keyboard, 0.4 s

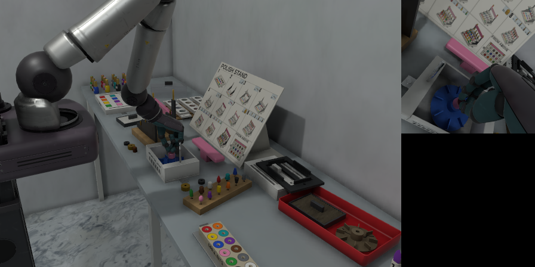R -94 527 1079, 0 100 0, 90 0 43, 0, tips 16 39 124, 24 53 125, 6 50 125, -10 40 66, -21 39 59. Base. Camera 599, 0 40 92, 100 -1 0

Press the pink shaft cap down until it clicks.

> f14 thumb 1 12 -4 index -2 -4 -2 middle -1 -7 -3 ring 0 0 -3 little 1 -1 -2
